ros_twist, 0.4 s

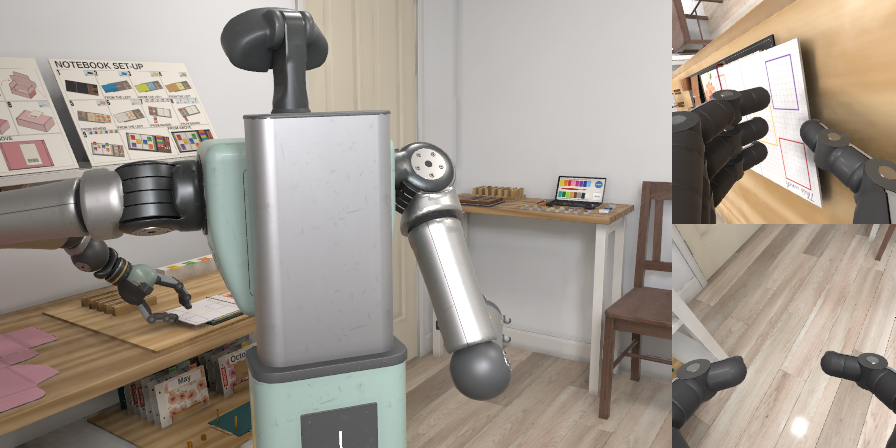R 386 -500 729, 78 -35 -53, -41 -91 0, 48, tips 0 -34 129, 23 103 129, 0 32 131, -23 100 131. L 466 191 845, 15 -74 -66, -15 64 -75, 22, tips 0 21 145, 23 -19 146, 0 -19 146, -23 -19 147. Base. Camera -1006 245 1300, 94 -28 -19, -29 -96 -3

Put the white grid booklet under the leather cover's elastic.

right_twist: {linear: {x: 0.000, y: 0.000, z: 0.000}, angular: {x: 0.00, y: 0.00, z: 0.00}}
right_gripper: {position: 0.048}
right_thumb: {thumb_x: 0.000, thumb_y: 0.000, thumb_z: 0.000}
right_index: {index_x: 0.000, index_y: 0.000, index_z: 0.000}
right_middle: {middle_x: 0.000, middle_y: 0.000, middle_z: 0.000}
right_ring: {ring_x: 0.000, ring_y: 0.000, ring_z: 0.000}
left_twist: {linear: {x: 0.034, y: -0.053, z: 0.003}, angular: {x: 0.02, y: 0.01, z: 0.00}}
left_gripper: {position: 0.022}
left_thumb: {thumb_x: 0.000, thumb_y: 0.000, thumb_z: 0.000}
left_index: {index_x: 0.000, index_y: 0.000, index_z: 0.000}
left_middle: {middle_x: 0.000, middle_y: 0.000, middle_z: 0.000}
left_ring: {ring_x: 0.000, ring_y: 0.000, ring_z: 0.000}
cmd_vel: {linear: {x: 0.000, y: 0.000}, angular: {z: 0.000}}
